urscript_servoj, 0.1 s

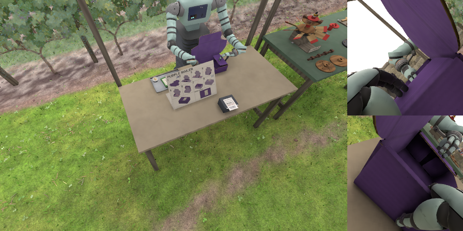R joints 45 23 -21 69 99 -98 -38, 530 -117 800, 2 2 -100, 0 100 2, 4, tips 12 43 104, 18 58 105, 4 60 104. L joints 36 17 3 68 122 -105 -48, 517 119 854, 4 -60 -80, -4 80 -60, 62, tips 13 -2 104, 18 -75 105, 3 -77 105. Torso joints 247. Base. Camera 1645 -672 1964, -51 12 -85, 29 96 -3
servoj([0.7928, 0.4022, -0.3736, 1.2012, 1.7205, -1.7034, -0.6658]) # right
rq_move(244) # right
set_thumb([0.012, 0.043, 0.104]) # right
set_index([0.018, 0.058, 0.105]) # right
set_middle([0.004, 0.060, 0.104]) # right
servoj([0.6344, 0.2916, 0.0485, 1.1927, 2.1322, -1.8384, -0.8389]) # left
rq_move(58) # left
set_thumb([0.013, -0.002, 0.104]) # left
set_index([0.018, -0.075, 0.105]) # left
set_middle([0.003, -0.077, 0.105]) # left
set_torso([0.247])
set_base([0.000, 0.000, 0.0000])

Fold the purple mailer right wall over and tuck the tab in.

servoj([0.7883, 0.3874, -0.3864, 1.1773, 1.6845, -1.6850, -0.6810]) # right
rq_move(255) # right
set_thumb([0.017, 0.071, 0.087]) # right
set_index([0.017, 0.040, 0.099]) # right
set_middle([0.004, 0.054, 0.102]) # right
servoj([0.6560, 0.3153, -0.0274, 1.2487, 1.9949, -1.8103, -0.7545]) # left
rq_move(118) # left
set_thumb([0.013, -0.009, 0.105]) # left
set_index([0.017, -0.072, 0.106]) # left
set_middle([0.003, -0.075, 0.105]) # left
set_torso([0.246])
